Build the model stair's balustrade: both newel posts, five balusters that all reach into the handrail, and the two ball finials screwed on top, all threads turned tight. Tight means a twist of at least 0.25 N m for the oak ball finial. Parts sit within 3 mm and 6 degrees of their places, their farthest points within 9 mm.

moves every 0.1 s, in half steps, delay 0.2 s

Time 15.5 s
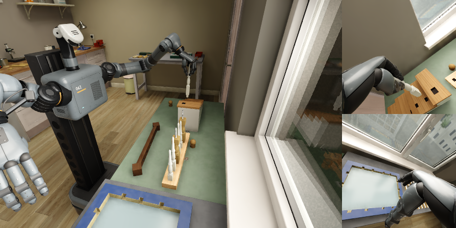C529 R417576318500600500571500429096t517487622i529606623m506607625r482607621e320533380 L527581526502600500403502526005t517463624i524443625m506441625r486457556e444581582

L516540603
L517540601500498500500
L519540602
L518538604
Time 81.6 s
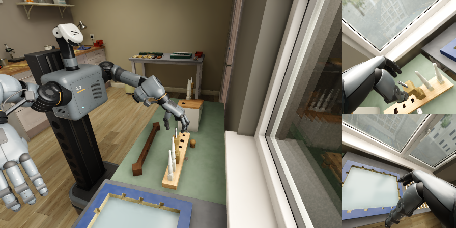C529 R417576318500600500571500429096t517487622i529606623m506607625r482607621e320533380 L502615415499600499403500526054t517488624i527418625m506418625r487460567e459593508

L500532500
L500516500
L500506500
hold
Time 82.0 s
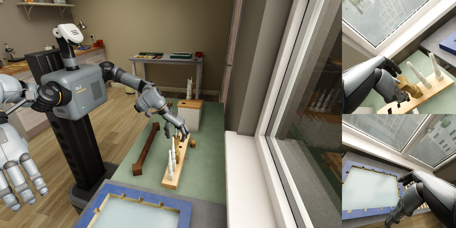C529 R417576318500600500571500429096t517487622i529606623m506607625r482607621e320533380 L502625415499600499403500526054t517488624i527418625m506418625r487460567e458597509

hold
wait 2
L499498502t500495500i500505500m500506500
L499496502
Lt500495500i500505500m500506500
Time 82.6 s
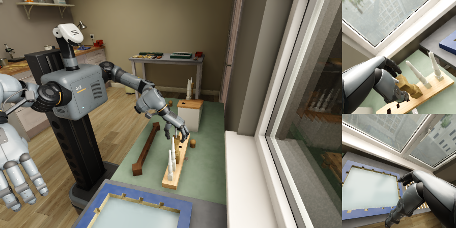C529 R417576318500600500571500429096t517487622i529606623m506607625r482607621e320533380 L502625415500600499403500526052t517488624i527419625m506419625r487460567e458597509

Lt500496500i500505500m500506500
Lt500496500i500505500m500506500
Lt500496500i500505500m500506500
Lt500496500i499505500m500506500
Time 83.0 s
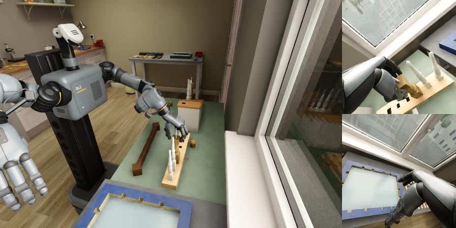C529 R417576318500600500571500429096t517487622i529606623m506607625r482607621e320533380 L502625415499600499403500526039t517482624i526426625m506427625r487460567e458597509

L500500500t500495500i499505500m500506500
Lt500500499i499506500m500501499
Lt500492498i500504499m500505498
Lt502476494i499510497m500511495r500500498
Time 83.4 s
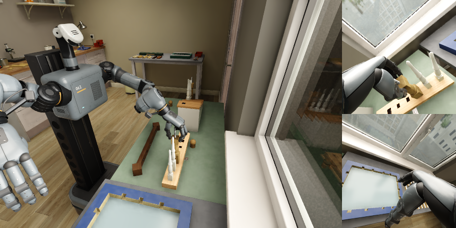C529 R417576318500600500571500429096t517487622i529606623m506607625r482607621e320533380 L502625415500600499403500526033t517481624i526431625m506431626r487460567e458597509

Lt504462487i499516494m500518492r500500497
L500496500t505460485i499518494m500519492
L500490500t505460485i498519494m500520492r500500497
L499474502r500500497
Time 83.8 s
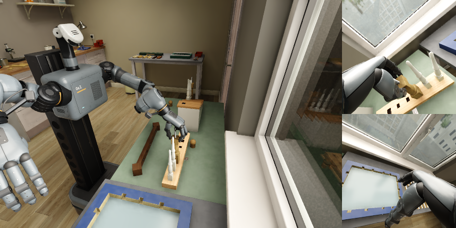C529 R417576318500600500571500429096t517487622i529606623m506607625r482607621e320533380 L502625415499600499403500526030t517478623i525432624m506432624r487460564e458597509

L500458504r500500497
L503442519r500500497
L505436535
L508436556r500499497
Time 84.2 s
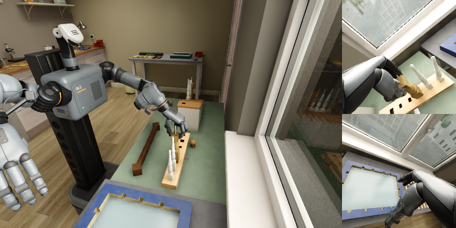C529 R417577317500600500571500429096t517487622i529606623m506607625r482607621e320533380 L503615417500600498403500526030t517478623i525432625m506432625r487460560e459594509

L510440572e516484553
L514444584e515486565
L515448591r500499499
L514450593
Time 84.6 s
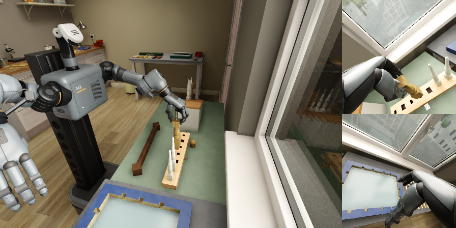C529 R417576318500600500571500429096t517487622i529606623m506607625r482607621e320533380 L505604431500600498403500526030t517478623i525432625m506432625r487459558e463591520

L514448593
L515448591
L515450591
L514450593
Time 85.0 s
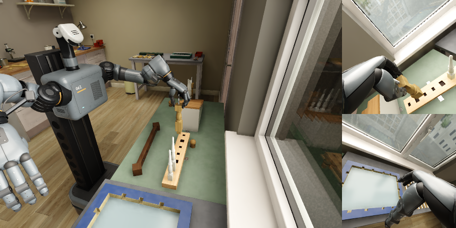C529 R417576318500600500571500429096t517487622i529606623m506607625r482607621e320533380 L508593451500600498403501526030t517478623i525432625m506432625r487458557e464590534

L514448593e494482559
L514448593e491464570
L514448593e487454575
L514448593e483464565
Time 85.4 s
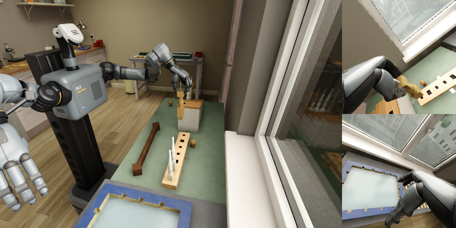C529 R417576318500600500571500429096t517487622i529606623m506607625r482607621e320533380 L512583471500600499403500526030t517478623i525432625m506432625r487458557e462586548

L512452592e478458567
L514462593e473462567
L515472591
L511488579
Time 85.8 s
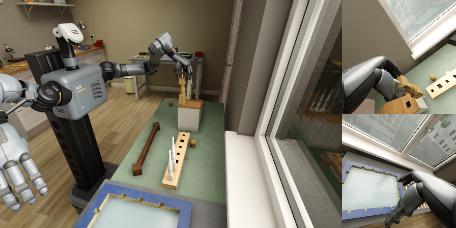C529 R417577318500600500571500429096t517487622i529606623m506607625r482607621e320533380 L515573491500600499403500526030t517478623i525432625m506432625r487458557e458577564

L510506563
L507516540
L504520521
L501518507
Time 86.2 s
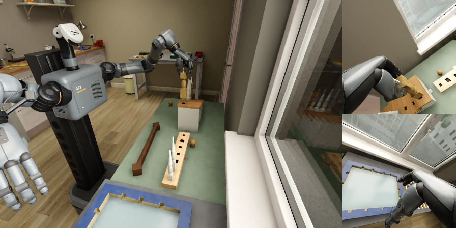C529 R417576318500600500571500429096t517487622i529606623m506607625r482607621e320533380 L517573505500600499403500526030t517478623i525432625m506432625r487458557e452578572

L499512502
L498506499
hold
hold
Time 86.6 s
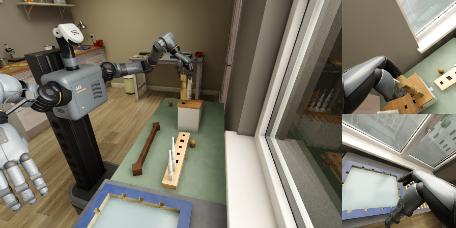C529 R417576318500600500571500429096t517487622i529606623m506607625r482607621e320533380 L518576506500600499403500526030t517478623i525432625m506432625r487458557e451579574

hold
hold
L502508501
L502514501
L501516503
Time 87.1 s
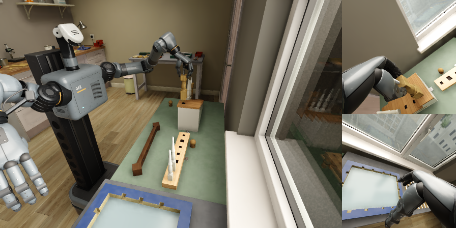C529 R417576318500600500571500429096t517487622i529606623m506607625r482607621e320533380 L518576506500600499403500526030t517478623i525432625m506432625r487458557e451580574

L499512502
L500510500
L498508499
hold
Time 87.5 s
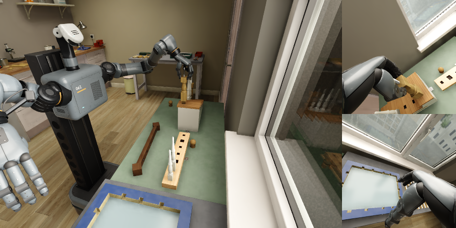C529 R417576318500600500571500429096t517487622i529606623m506607625r482607621e320533380 L518580506500600499403500526030t517478623i525432625m506432625r487458557e450581575

L500502500
hold
L500502500
hold
hold
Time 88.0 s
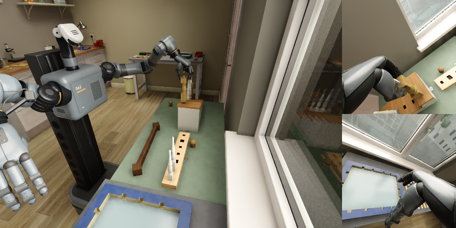C529 R416576318500600500571500429096t517487622i529606623m506607625r482607621e320533380 L518580506500600499403500526030t517478623i525432625m506432625r487458557e450581575

L502504501
L502506501
L504510500
L504514500
L504518500
L504522500
L504526500
L504528500
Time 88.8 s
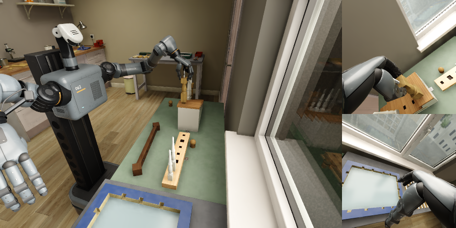C529 R416576318500600500571500429096t517487622i529606623m506607625r482607621e320533380 L518581506501600499403501526029t517478623i525432625m506432625r487458557e450582575

L504532502
L506536502
L506538502
L506538501
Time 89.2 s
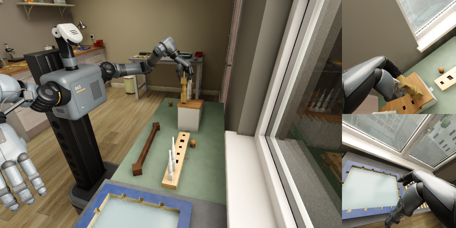C529 R416576318500600500571500429096t517487622i529606623m506607625r482607621e320533380 L518582506501600499403501526029t517478623i525432625m506432625r487458557e450583576

L506538501
L506540501
L504540502
L504540502
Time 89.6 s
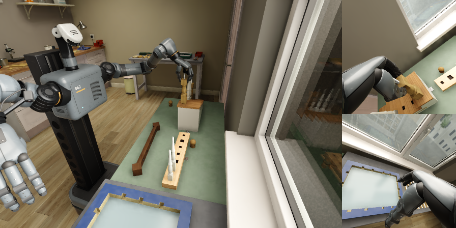C529 R416576318500600500571500429096t517487622i529606623m506607625r482607621e320533380 L518584506501600499403501526029t517478623i525432625m506432625r487458557e449584576

L506540502
L506502501501500503500
L506502501
hold
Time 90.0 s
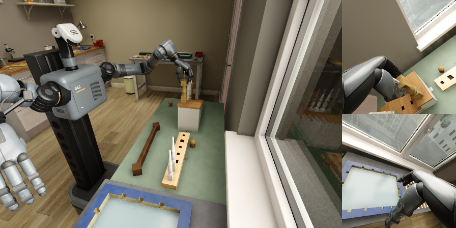C529 R416576318500600500571500429096t517487622i529606623m506607625r482607621e320533380 L518585506501600499403501526030t517478623i525432625m506432625r487458557e449584576

hold
hold
hold
Lt503473492i499513496m500514495r500499500
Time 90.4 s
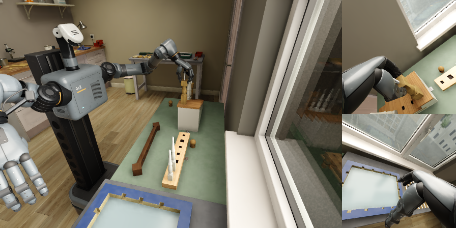C529 R416576318500600500571500429096t517487622i529606623m506607625r482607621e320533380 L518585506501600499403501526030t517478623i525432625m506432625r487458557e449584576

L502504501t500493499i500503499m500503499r500499500
Lt500501500i500499500m500499500r500501500
L500502500t500501500i500499500m500499500r500501500
Lt500501500i500498500m500498500
L500498500t500502500i500498500m500498500
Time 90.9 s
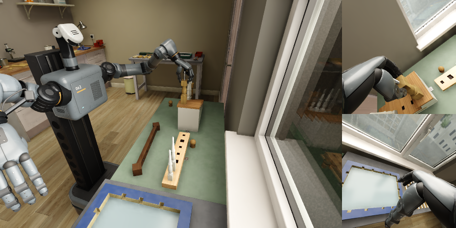C529 R417576318500600500571500429096t517487622i529606623m506607625r482607621e320533380 L519585506500600499403501526034t516481624i526430625m506430625r487458557e449584576

L499496502t500505500i501493500m500493500r500500502
L499494502t501507500i501492500m500491500r500501505
L500492500t500504500m500493500r500501505
L502486501t500501500r500501506
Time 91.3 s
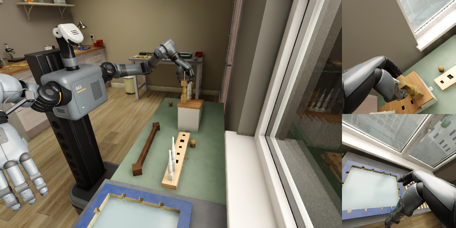C529 R417576318500600500571500429096t517487622i529606623m506607625r482607621e320533380 L518585506500600499403501526045t517485624i526424625m506424625r487459559e449583576

L500468500r500500505
L501450498r500500504
L501432494
L497424486
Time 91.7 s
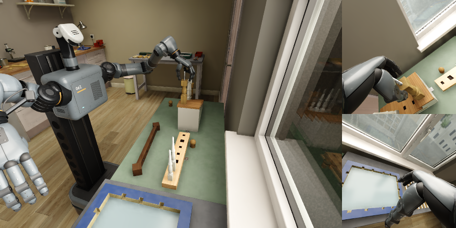C529 R417576318500600500571500429096t517487622i529606623m506607625r482607621e320533380 L519578506501600499403501526049t517486624i526421625m506421625r487460566e451581574

L494438469
L492464448
L488496427
L484522410
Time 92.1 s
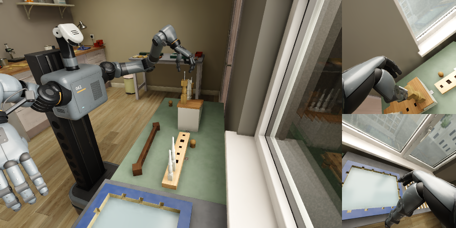C529 R417576318500600500571500429096t517487622i529606623m506607625r482607621e320533380 L518566499500600499403501526049t517486624i526421625m506421625r487460567e457575566

L482536401
L481540398500500500500
L482540396
L482540396
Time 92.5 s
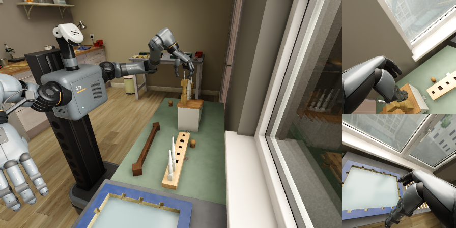C529 R417576318500600500571500429096t517487622i529606623m506607625r482607621e320533380 L513573476500600500403500525049t517486624i526421625m506421625r487460567e462576554

L481540398
L481540398500500500500e512502433
L481540398
L481540398
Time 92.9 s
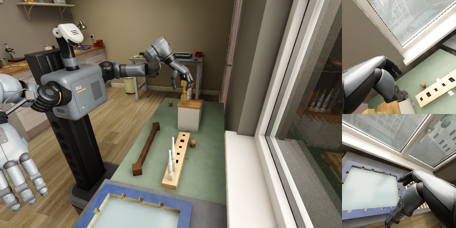C529 R417576318500600500571500429096t517487622i529606623m506607625r482607621e320533380 L510581457500600500403500525049t517486624i526421625m506421625r487460567e465578539

L481540398
L481540398
L481540398
L481540398
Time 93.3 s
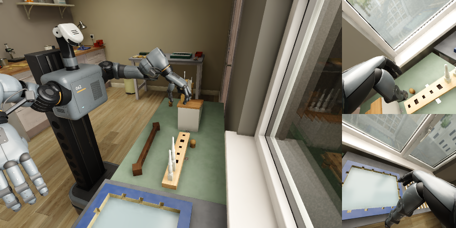C529 R417576318500600500571500429096t517487622i529606623m506607625r482607621e320533380 L505589434500600500403500525049t517486624i526421625m506421625r487460567e465579522

L481540398e481492422
L481542402
L485546415
L488556432
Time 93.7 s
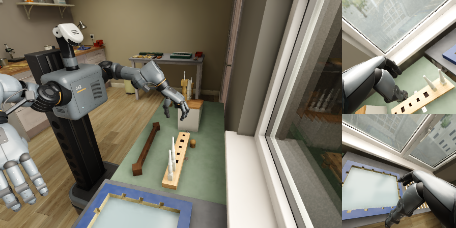C529 R417576318500600500571500429096t517487622i529606623m506607625r482607621e320533380 L501598412500600500403500526049t517486624i526421625m506421625r487460567e461578504

L493566456
L496576474
L498580488
L501576498
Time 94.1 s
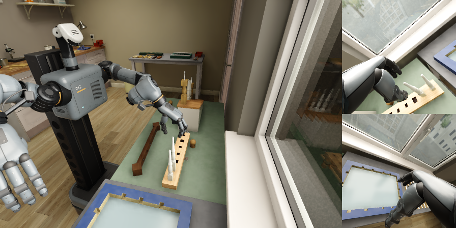C529 R417576317500600500571500429096t517487622i529606623m506607625r482607621e320533380 L499612401500600500403500526049t517486624i526421625m506421625r487460567e456582496

L502564501
L500550500
L500532500e500510504
L501518503
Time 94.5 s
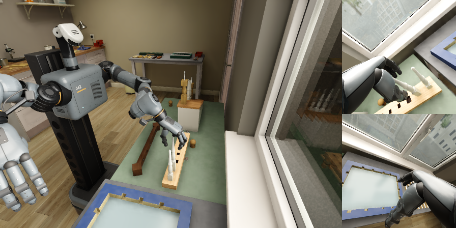C529 R417576318500600500571500429096t517487622i529606623m506607625r482607621e320533380 L499626401500600499403500526049t517486624i526421625m506421625r487460567e455589496

L501506503
hold
hold
hold
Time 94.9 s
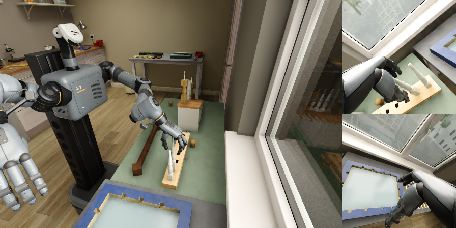C529 R417576318500600500571500429096t517487622i529606623m506607625r482607621e320533380 L499629401500600499403500526049t517486624i526421625m506421625r487460567e455590497

hold
Lt500495500i500505500m500506500
L500498500
Lt500495500i500505500m500506500
Lt500496500i500505500m500506500
Lt500496500i500505500m500506500
Lt500496500i500505500m500506500
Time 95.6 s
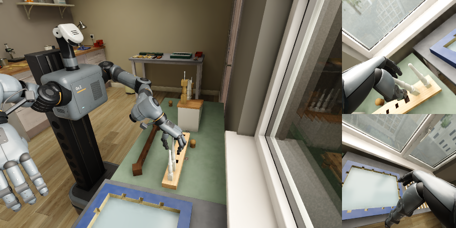C529 R417576318500600500571500429096t517487622i529606623m506607625r482607621e320533380 L499628401500600499403500526038t517481624i526426625m506427625r487460567e455590497

Lt500496500i500505500m500506500
Lt500495500i500505500m500506500
Lt500495500i500505500m500506500
Lt500495500i500505500m500506500
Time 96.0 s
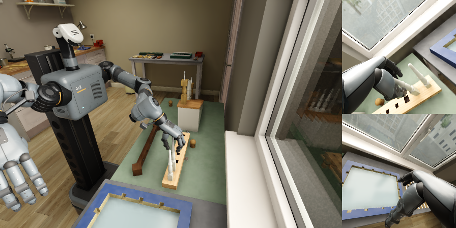C529 R417576318500600500571500429096t517487622i529606623m506607625r482607621e320533380 L499628401500600499403500526027t517476624i525432625m506435625r487460567e455590497

Lt500495500i500505500m500506500
Lt500495500i500505500m500506499
Lt500495500i500505500m500506499
Lt500495500i500505500m500506500
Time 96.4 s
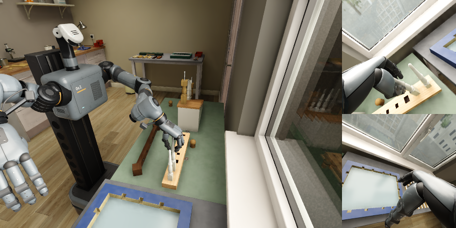C529 R417576318500600500571500429096t517487622i529606623m506607625r482607621e320533380 L499628401500600499403500526014t517471624i525439625m506442625r487460567e455590497

Lt500500499i499505500m500501500
Lt500500499i499506500m500500499
Lt500496499i500501500m500503499
L500498500t500491499i500501499m500505499r500500499
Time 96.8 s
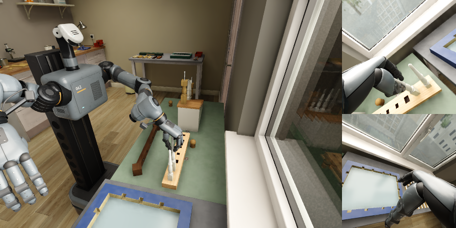C529 R417576318500600500571500429096t517487622i529606623m506607625r482607621e320533380 L499628401500600499403500526008t517469624i524444625m506445626r487460567e455590497

L500494500t501488497i500502498m500506498r500500497
L500488500t501489497
L499472502m500507497r500500497
L501456507t500491498r500500497
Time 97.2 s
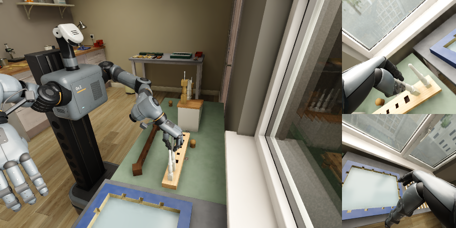C529 R417576318500600500571500429096t517487622i529606623m506607625r482607621e320533380 L499628401500600499403500526006t517467624i524445624m506445626r487460565e455589497

L505442519r500500497
L511432535
L520432559r500500497
L526436577e528482562
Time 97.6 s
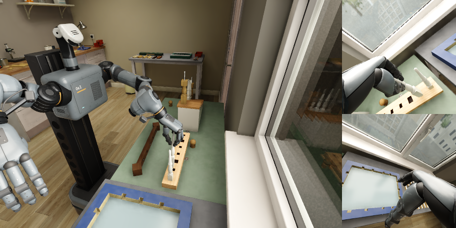C529 R417576317500600500571500429096t517487622i529606623m506607625r482607621e320533380 L500618404500600499403500526006t517467624i524445624m506445626r487459561e458585500

L528442586e527482568
L531442590t501490497i500504499m500507496r500499498e521486572
L531444590t501489497m500508496e517484573
L530442592503500499500t501488497
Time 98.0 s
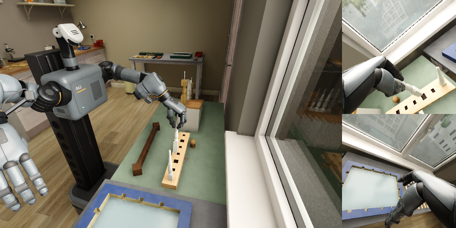C529 R417576318500600500571500429096t517487622i529606623m506607625r482607621e320533380 L505604420500600499403500526006t517467624i524445624m506445626r487459559e463582514

L530444592t500490497m500507496r500499499
L532444592t500489497m500508496
L532444592t500490497r500499499
L530442592t500492498i500503499m500507497
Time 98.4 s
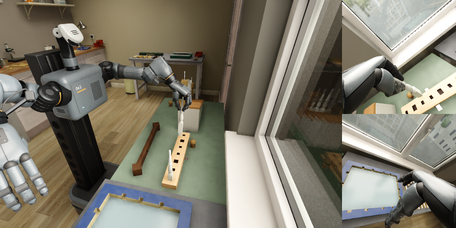C529 R417576318500600500571500429096t517487622i529606623m506607625r482607621e320533380 L512592440501600500403501526005t517467624i524445625m506445626r487458557e465579529

L530442592
L530444592501500498500r500500501
L530448592e493476556
L531452594
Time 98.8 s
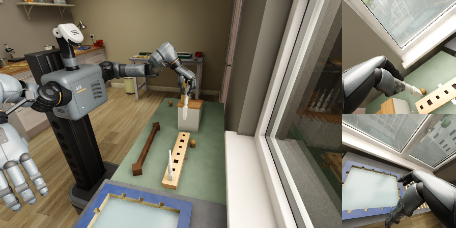C529 R417576318500600500571500429096t517487622i529606623m506607625r482607621e320533380 L519580459501600500403501526006t517467624i524445625m506445626r486457556e465575541

L530462598
L528476601
L529486604
L526494607501500498500
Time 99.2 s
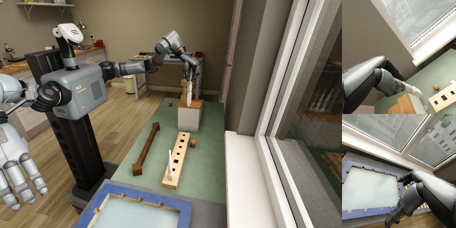C529 R417576318500600500571500429096t517487622i529606623m506607625r482607621e320533380 L526571480502600500403502526006t517467624i524445625m506445626r486457557e462572553

L521500607t500490497i500504498m500507496
L514504604t500489497m500508496r500500499e465498566
L495512596503500499500t501488496e459502569
L476522586t500490497i500503499e451510573
